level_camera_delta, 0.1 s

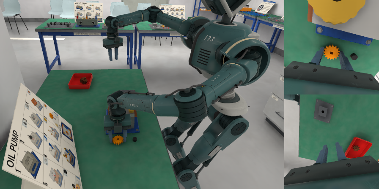R -156 434 1120, 0 100 0, -79 0 -61, 27. L -81 623 629, -1 100 0, 99 0 14, 49. Base. Camera 638, 2 52 85, 100 -4 0

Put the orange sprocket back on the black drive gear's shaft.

R500500500 L500483500500500500490 B500500500
